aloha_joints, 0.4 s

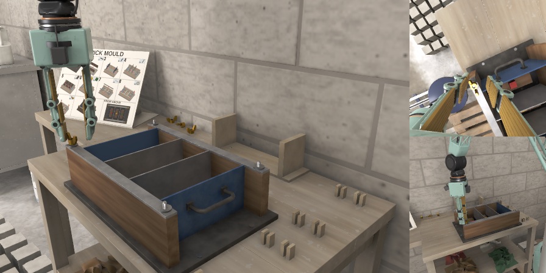R joints -21 26 129 -1 25 -29, 556 202 153, -1 -1 -100, 79 -62 0, 48. Torso joints 159. Base. Camera 163 -610 448, 68 65 -35, 69 -73 -2
[-0.373, 0.460, 2.248, -0.019, 0.444, -0.514, 0.27, 0.159, 0.000, 0.000, 0.000]

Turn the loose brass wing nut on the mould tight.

[-0.321, 0.487, 2.186, -0.009, 0.470, -0.705, 0.27, 0.159, 0.000, 0.000, 0.000]
